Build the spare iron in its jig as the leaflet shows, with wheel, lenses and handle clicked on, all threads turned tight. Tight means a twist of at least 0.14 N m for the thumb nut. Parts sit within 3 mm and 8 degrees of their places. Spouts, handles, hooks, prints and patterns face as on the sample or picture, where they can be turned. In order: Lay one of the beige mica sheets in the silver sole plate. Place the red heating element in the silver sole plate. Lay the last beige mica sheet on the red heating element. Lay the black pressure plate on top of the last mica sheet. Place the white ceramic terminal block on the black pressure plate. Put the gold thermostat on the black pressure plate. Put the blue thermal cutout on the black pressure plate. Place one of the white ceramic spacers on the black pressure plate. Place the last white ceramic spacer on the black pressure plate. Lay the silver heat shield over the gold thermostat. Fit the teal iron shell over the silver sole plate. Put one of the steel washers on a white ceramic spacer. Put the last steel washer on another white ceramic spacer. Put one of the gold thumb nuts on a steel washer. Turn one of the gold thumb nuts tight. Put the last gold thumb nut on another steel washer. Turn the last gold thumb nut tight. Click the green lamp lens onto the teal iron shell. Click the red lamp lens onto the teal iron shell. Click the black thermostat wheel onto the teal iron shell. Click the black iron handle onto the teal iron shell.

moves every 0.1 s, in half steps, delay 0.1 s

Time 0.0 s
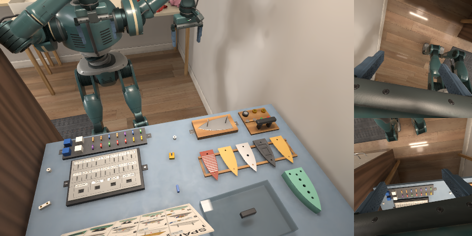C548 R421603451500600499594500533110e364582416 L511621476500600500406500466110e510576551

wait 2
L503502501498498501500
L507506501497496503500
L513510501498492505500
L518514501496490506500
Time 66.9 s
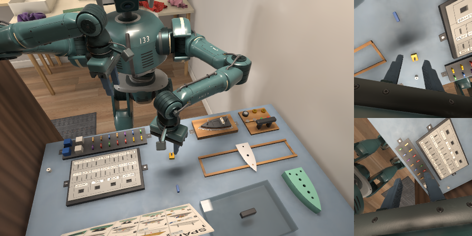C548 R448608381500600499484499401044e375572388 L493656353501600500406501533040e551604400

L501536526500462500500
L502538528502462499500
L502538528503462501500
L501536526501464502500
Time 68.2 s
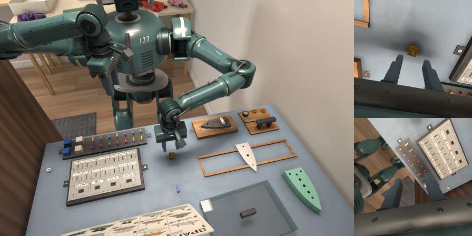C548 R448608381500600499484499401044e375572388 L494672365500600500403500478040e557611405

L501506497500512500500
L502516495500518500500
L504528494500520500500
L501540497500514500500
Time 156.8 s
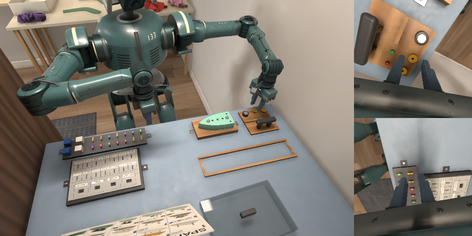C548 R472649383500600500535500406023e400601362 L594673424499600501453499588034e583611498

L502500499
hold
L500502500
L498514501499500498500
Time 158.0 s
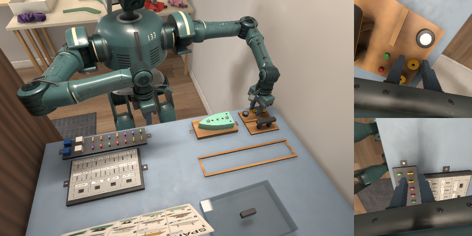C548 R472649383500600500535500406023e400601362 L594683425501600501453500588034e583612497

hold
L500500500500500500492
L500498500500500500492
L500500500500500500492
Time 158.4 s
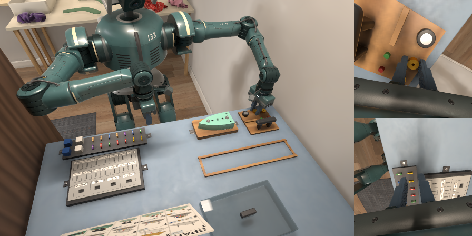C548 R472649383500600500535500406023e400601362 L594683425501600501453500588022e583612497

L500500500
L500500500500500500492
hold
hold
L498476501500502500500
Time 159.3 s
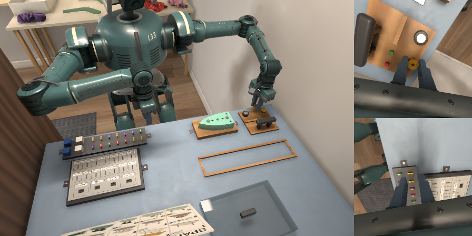C548 R472649383500600500535500406023e400601362 L590669423501600500458500591021e583610498

Re501500502 L421458461500516500500e509494461
L412480456500514500500e508494450
L411490454500514500500e508498439
L410500455501514502500e505500434
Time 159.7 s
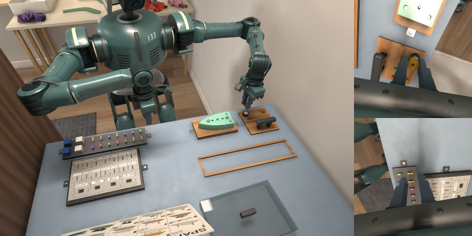C548 R472649383499600500535500406023e400601362 L569662412502600500470500596021e584610487

L412504456501514502500
L432512467500510500500
L457516478498506501500
L480510489498504501500
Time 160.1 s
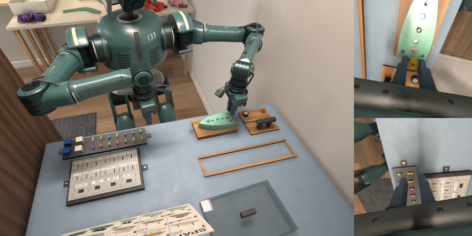C548 R472649383500600500535500406023e400601362 L556665405501600500477500597021e585611475

hold
L500500500
hold
L501502502
L501510502501500502500
L501516502
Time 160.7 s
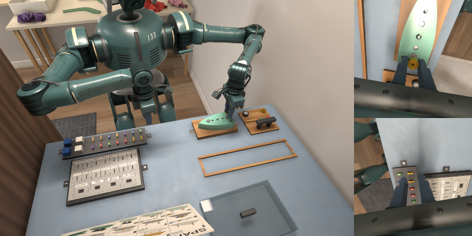C548 R472649383500600500535500406023e400601362 L556665405501600500478501597021e585611474

L500516500501500502500
L500512500
L500506500
hold
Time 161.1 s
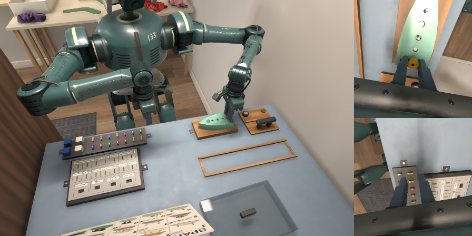C548 R472649383500600500535500406023e400601362 L556669405500600500478500597021e585612474

hold
L500506500
L500510500
L500508500
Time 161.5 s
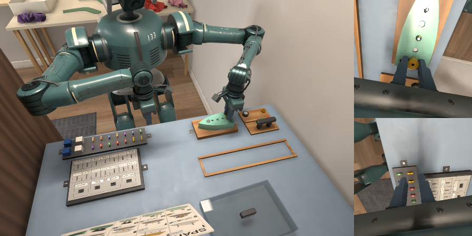C548 R472649383500600500535500406023e400601362 L555670405500600500478500597021e585612474

hold
hold
L500502500500544500500
L500502500500588500500
L500502500500602500500
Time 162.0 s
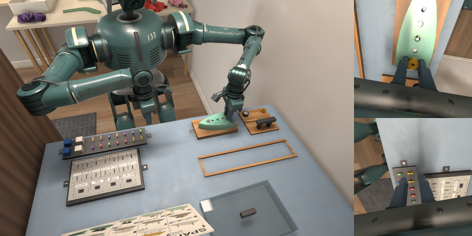C548 R472649383500600500535500406023e400601362 L555670405500600500500500600021e585612474

L502502499500604500500e502492499
L502502499500604500500
L502502499499604498500
L502502499499604498500
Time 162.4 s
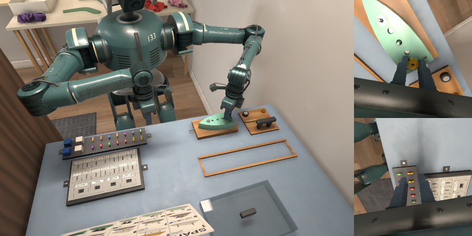C548 R472649383500600500535500406023e400601362 L555670405501600501578499563021e585612474

L502502499500604500500
L502502499500604500500
L502502499500596500500e501496502
L502502499500560500500
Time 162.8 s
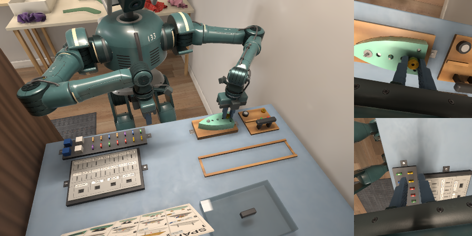C548 R472649383500600500535500406023e400601362 L555670405501600500600499499021e585612474

hold
hold
hold
L502502499500500500510
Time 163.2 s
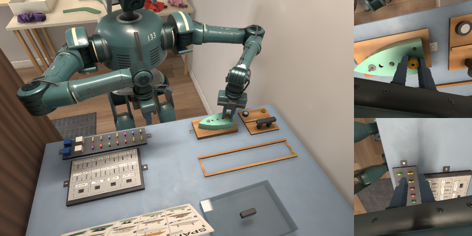C548 R472649383500600500535500406023e400601362 L556670405501600500598499481021e585611474

L502502499500500500508
L500502500
hold
L500500500500476500500
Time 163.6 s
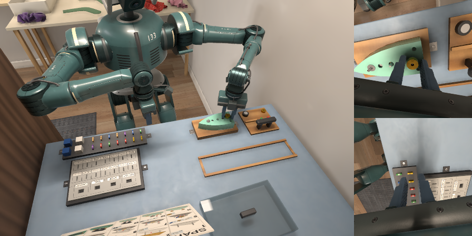C548 R472649383500600500535500406023e400601362 L556670405501600500599499484029e585612474

L500500500500436500500
L500500500500408500500
L500500500500400500500
L500500500500398500500
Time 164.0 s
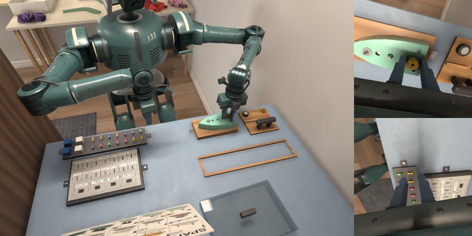C548 R472649383500600500535500406023e400601362 L556670405501600501591499541029e585612474

L500500500500398500500e501496502
L500500500500400500500
L500500500500400500500
L500500500500398500500
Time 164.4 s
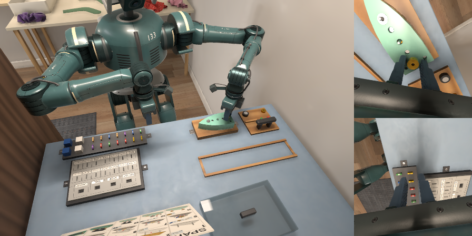C548 R472649383500600500535500406023e400601362 L556670405501600500527499596029e585612474

L500500500500398500500
L500500500500398500500e501498502
L500500500500398500500
L500498500500400500500
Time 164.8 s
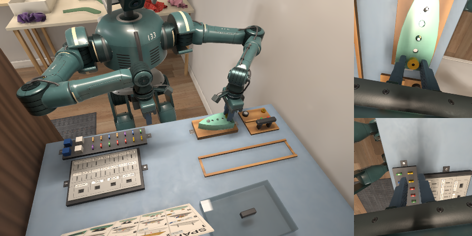C548 R472649383500600500535500406023e400600362 L556670405501600500452500588029e585612475

L498500501501400502500
L498500501501398502500e501498502
L500500500500398500500
L500500500500400500500
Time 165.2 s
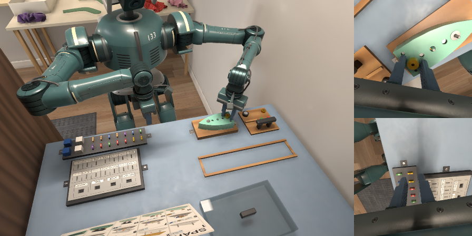C548 R472649383500600500535500406023e400601362 L555670405500600500404500529029e585612475

L500500500500400500500
L500500500500398500500e500498500
L500500500501398502500
L500500500501400502500
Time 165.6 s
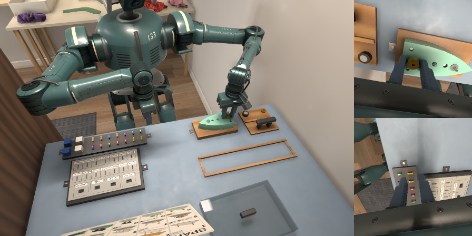C548 R472649383500600500535500406023e400600362 L556670406500600500407500462029e585612475

L500500500500400500500
L500500500500400500500e501494497
L500500500500398500500
R500498500 L502498499500398500500
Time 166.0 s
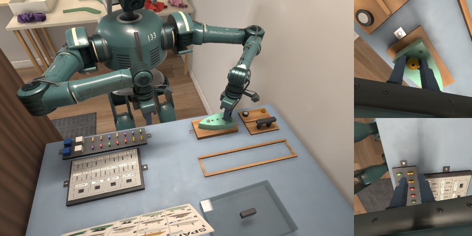C548 R472650383499600500535500406023e400601362 L556670405501600500460500408029e585612475

L500500500500400500500
L500502500500422500500
L500500500500462500500
L500500500
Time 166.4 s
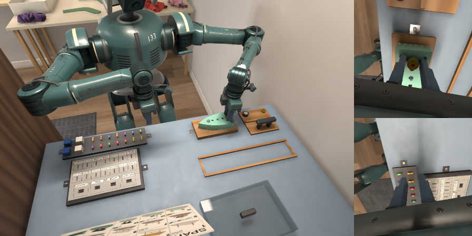C548 R472649383500600500535500406023e400601362 L556670405501600500514500401029e585613475

hold
L500500500500502500492
hold
hold
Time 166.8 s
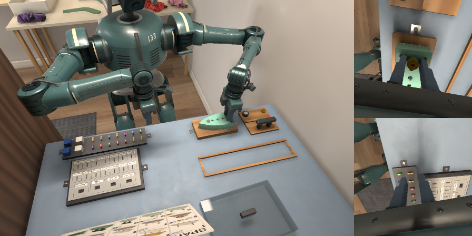C548 R472649383500600500535500406023e400601362 L556670405501600500514500401021e585613475

L500500500500500500492
hold
L500500500500500500492
L500500500500522500500
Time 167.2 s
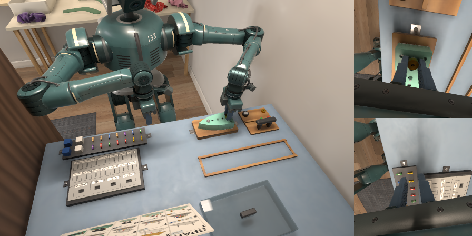C548 R472649383500600500535500406023e400601362 L556670405501600500514500401021e585613475

L500500500500564500500
L500500500500592500500
L500500500500600500500e500494500
L500500500500602500500
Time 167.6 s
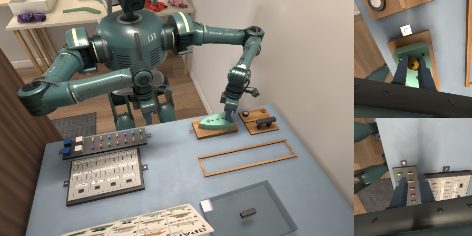C548 R472649383500600500535500406023e400601362 L556670405501600500454500411021e585613475

L500500500500602500500
L500500500500600500500
L500500500500600500500
L500500500500602500500
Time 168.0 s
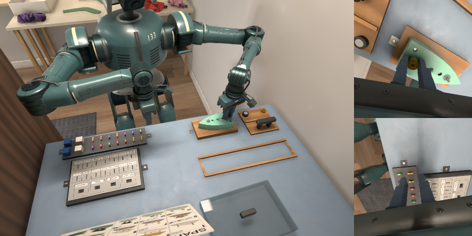C548 R472649383500600500535500406023e400601362 L555670405500600500403500478021e585613475

L500500500500602500500e502492499
L501500502500600500500
L501500502500600500500
L501500502500602500500
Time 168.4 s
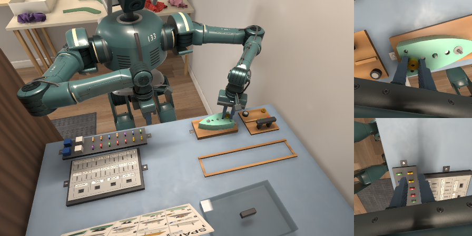C548 R472649383500600500535500406023e400601362 L555670405500600500415500552021e585612474

L501500502500602500500
L503500501500600500500
L503500501500600500500e500494500
L503500501499602498500
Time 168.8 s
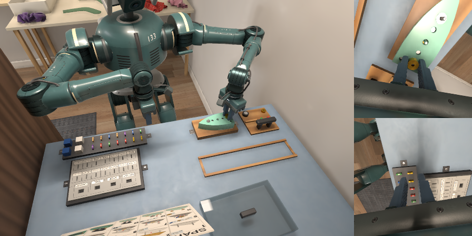C548 R472649383500600500535500406023e400601362 L555670405500600501475499597021e585612474

L502500499499602498500
L502500499500600500500
L502500499500600500500
L502500499499602498500
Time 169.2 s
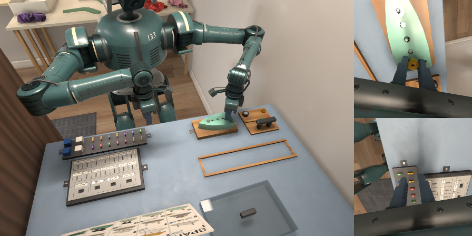C548 R472649383500600500535500406023e400601362 L555670406500600501550499587021e585612474

L502500499499602498500e502496504
L502500499500602500500
L502500499500600500500
L502500499500600500500
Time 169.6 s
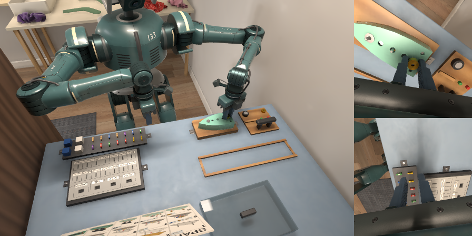C548 R472649383500600500535500406023e400600362 L555670406501600501596499527021e585612474

L502500499500602500500
L502500499498578501500e501492502
L502500499498536501500
hold
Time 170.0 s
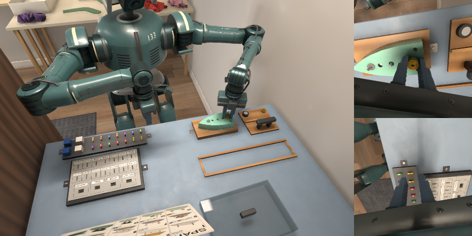C548 R472649383500600500535500406023e400601362 L556670406501600500598499482021e585611475

hold
hold
L502500499500500500510
L502500499500500500509
hold
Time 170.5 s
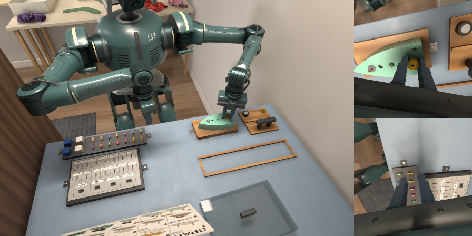C548 R472649383500600500535500406023e400601362 L556670405501600500598499481030e585611475

hold
L498498501500474500500
L498500501500430500500
L500500500500400500500
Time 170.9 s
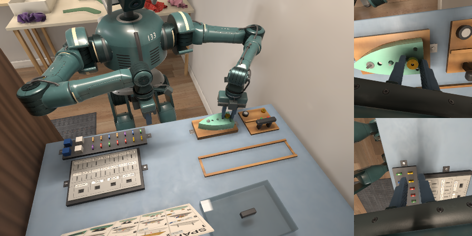C548 R472649383500600500535500406023e400601362 L556670405501600500600499506030e585611475

L500500500500392500500
L500500500500392500500
L500500500500392500500
L500500500500390500500e500494496
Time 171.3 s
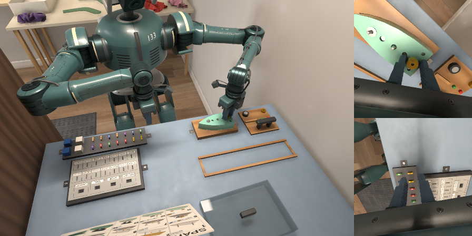C548 R472649383500600500535500406023e400601362 L556670406501600500555499584030e585612475

L499500498501390502500
L499500498501392502500
L500500500500392500500
L501500502500390500500
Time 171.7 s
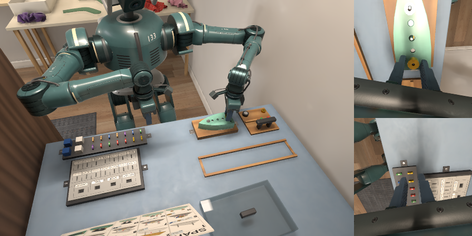C548 R472649383500600500535500406023e400601362 L556670405500600500475500597030e585612474

L500500500500390500500
L500500500500390500500e499498498
L500500500500392500500
L500500500501392502500
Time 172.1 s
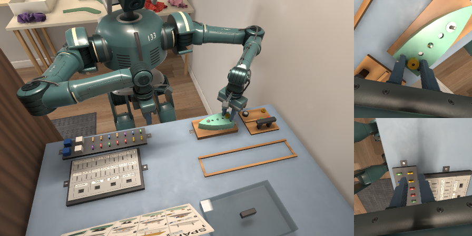C548 R472649383500600500535500406023e400600362 L556670405501600500411500546030e585612475

L500502500501392502500
L500500500500390500500e501498502
L500500500500390500500
L500498500500392500500
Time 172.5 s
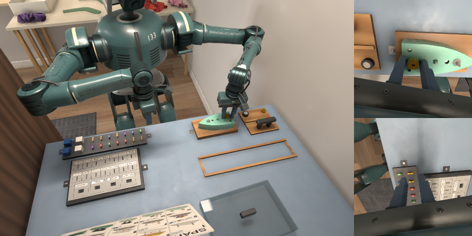C548 R472649383500600500535500406023e400601362 L556670405500600500406500465030e585612475

L500500500500392500500
L500500500500390500500e501498502
L500500500501390502500
L500500500501390502500
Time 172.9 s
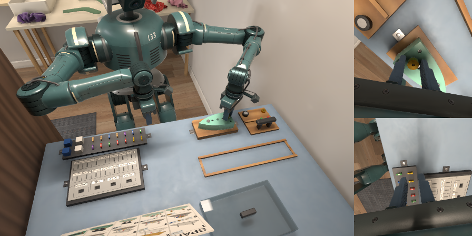C548 R472649383500600500535500406023e400600362 L556670405500600500463500407030e585613475

L500502500500392500500
L500500500500392500500e501498502
L500498500500390500500
L500500500500416500500
